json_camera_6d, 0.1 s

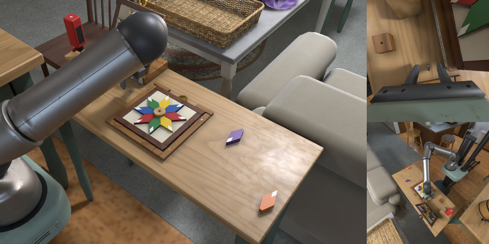R -186 -139 1194, -24 48 84, 72 -50 49, 46. Base. Camera 809, 0 -69 -72
{"arm": {"position": [-0.186, -0.139, 1.194], "rotation": [-0.656, -0.721, 0.223, 0.715, -0.500, 0.488], "gripper": 0.046}, "base": [0.000, 0.000, 0.000]}

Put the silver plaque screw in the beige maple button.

{"arm": {"position": [-0.188, -0.134, 1.203], "rotation": [-0.666, -0.716, 0.207, 0.704, -0.513, 0.492], "gripper": 0.046}, "base": [0.000, 0.000, 0.000]}
